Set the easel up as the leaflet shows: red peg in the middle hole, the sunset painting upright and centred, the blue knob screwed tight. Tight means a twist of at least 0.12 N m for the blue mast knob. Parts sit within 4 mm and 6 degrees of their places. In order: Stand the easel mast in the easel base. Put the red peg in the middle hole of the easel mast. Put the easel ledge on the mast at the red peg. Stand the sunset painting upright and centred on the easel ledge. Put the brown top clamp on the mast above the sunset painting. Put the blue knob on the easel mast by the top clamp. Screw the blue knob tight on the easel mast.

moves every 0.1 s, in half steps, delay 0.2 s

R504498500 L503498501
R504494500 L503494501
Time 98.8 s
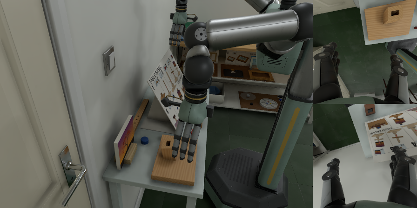C533 R530601574501600500457501410126t500425645i523574647m500574647r477574647e597526606 L523620385500600500543499590126t500576645i523426647m500426647r477426647e593537407

R503486501e498490494 L504484500e496488500
R503474503e497476497 L504470500e496474500
R505462502e496464495 L504460500e494464500
R504450500e499458492 L503450503e494458502
R504446500e500456487 L503446503e492456503
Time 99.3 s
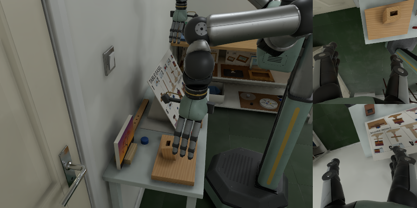C533 R530596574501600500457501410126t500425645i523574647m500574647r477574647e597521606 L523614385501600500543499590126t500576645i523426647m500426647r477426647e593532407

R504450500e498458490 L503450501e494458502
R503458501e497462492 L504458500e494462500
R503456501e497460492 L503454501e494460500
R503456501e497458492 L503454501e494458502
R504456500e498458494 L505456502e494458500
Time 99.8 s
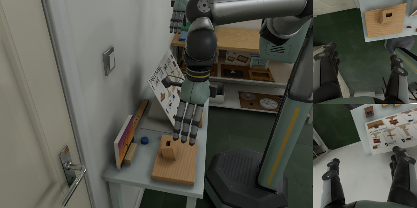C533 R530583574501600500457501410126t500425645i523574647m500574647r477574647e598509605 L523601385500600500543499590126t500576645i523426647m500426647r477426647e593520408

R505456502e498460494 L505456502e496460500
R505454502e498460494 L503454501e494460500
R503456501e497460492 L503456501e494460500
R503458501e497460492 L505456502e494460500
R504456500e497460492 L504456500e494458500
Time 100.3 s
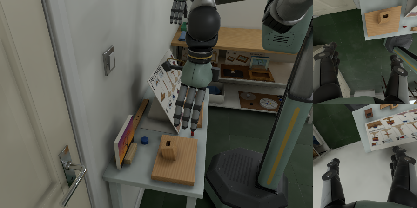C533 R530571574501600500457501410126t500425645i523574647m500574647r477574647e598497605 L523589385500600500543499590126t500576645i523426647m500426647r477426647e593508408

R505464502e497464497 L504464500e494464500
R504474500e494472500 L503474501e495472498
Re495486498 L503486503
hold
hold
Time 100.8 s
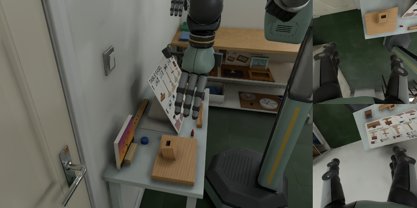C533 R530564574501600500457501410126t500425645i523574647m500574647r477574647e597488606 L523582385501600500543499590126t500576645i523426647m500426647r477426647e593499407

hold
hold
hold
B500503501
B501509504
B502516507
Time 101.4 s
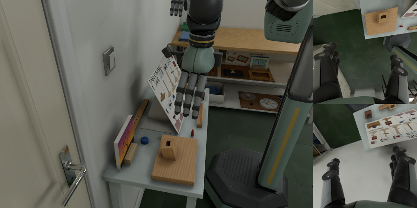C533 R530564574501600500457501410126t500425645i523574647m500574647r477574647e597488606 L523582385501600500543499590126t500576645i523426647m500426647r477426647e593499407

B503522510
B504529512
B504536515
B505541517
B505544519
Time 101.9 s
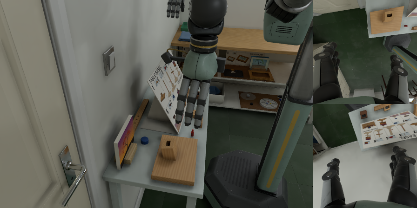C533 R522564560501600500460501408126t500425645i523574647m500574647r477574647e587488591 L522582371500600500540499592126t500576645i523426647m500426647r477426647e591499393

B505548520
B506552522
B506555524
B506556525
B506558524
